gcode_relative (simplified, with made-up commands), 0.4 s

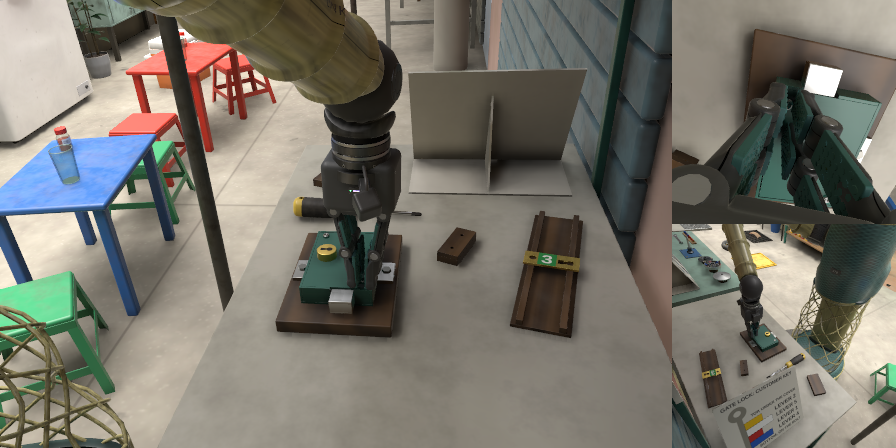R 698 -119 861, -3 0 -100, -94 35 2, 8. Camera 638 -699 1276, 4 85 -52, 99 -10 -8

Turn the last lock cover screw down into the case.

G91 G1 X5.4 Y-5.2 Z-0.2 A-0.4 B-0.5 C-45.9 S0.0
